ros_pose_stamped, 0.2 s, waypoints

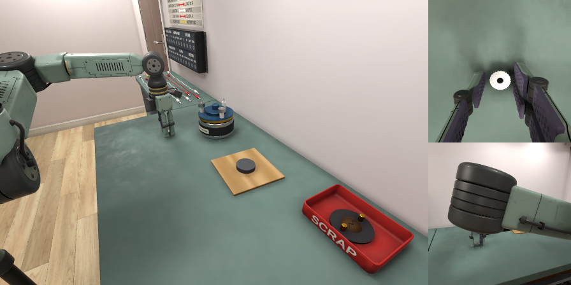R 670 178 20, 0 1 -100, -13 -99 -1, 37. Base. Camera 319 -465 403, 58 61 -54, 71 -70 -4
pose: {position: {x: 0.6696, y: 0.1776, z: 0.0199}, orientation: {x: -0.998, y: 0.066, z: -0.002, w: 0.003}}
gripper: {position: 0.0365}
base: {forward: 0.0000, left: 0.0000, turn_left: 0.000}

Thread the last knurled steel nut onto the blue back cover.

pose: {position: {x: 0.6696, y: 0.1776, z: 0.0198}, orientation: {x: -0.998, y: 0.066, z: -0.002, w: 0.004}}
gripper: {position: 0.0175}
base: {forward: -0.0001, left: 0.0000, turn_left: 0.001}
